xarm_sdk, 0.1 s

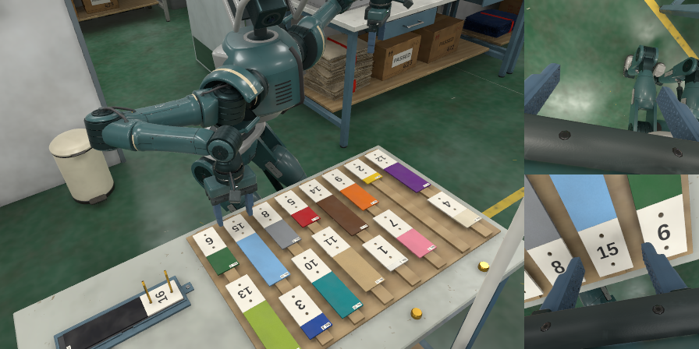R 183 -443 876, 0 -1 -100, -59 -81 1, 66. L 273 359 1014, 1 1 -100, 1 -100 -1, 110. Base. Camera 609 -1002 1570, -40 66 -63, 88 48 -6
right.set_servo_cartesian([183.1, -443.4, 876.2, 179.3, -0.4, -36.3])
right.set_gripper_position(508)
left.set_servo_cartesian([273.4, 359.2, 1013.8, -179.6, -0.3, 0.4])
left.set_gripper_position(850)
base.move(0.0, 0.0, 0.0)

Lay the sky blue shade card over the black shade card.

right.set_servo_cartesian([183.8, -437.6, 860.2, 179.3, -0.4, -31.3])
